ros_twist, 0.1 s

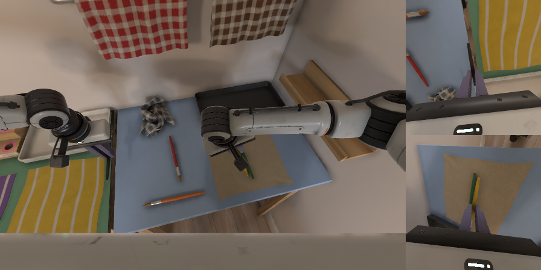R 436 -116 47, 26 -35 -90, -20 89 -40, 11. L 415 306 62, 16 4 -99, -22 98 0, 11. Base. Head 0 56. Camera 141 0 573, 56 0 -83, 0 -100 0

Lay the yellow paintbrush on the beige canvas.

right_twist: {linear: {x: -0.007, y: -0.023, z: -0.038}, angular: {x: 0.00, y: 0.00, z: 0.00}}
right_gripper: {position: 0.005}
left_twist: {linear: {x: 0.000, y: 0.000, z: 0.000}, angular: {x: 0.00, y: 0.00, z: 0.00}}
left_gripper: {position: 0.006}
cmd_vel: {linear: {x: 0.000, y: 0.000}, angular: {z: 0.00}}
head: {pan: 0.00, tilt: 0.00}
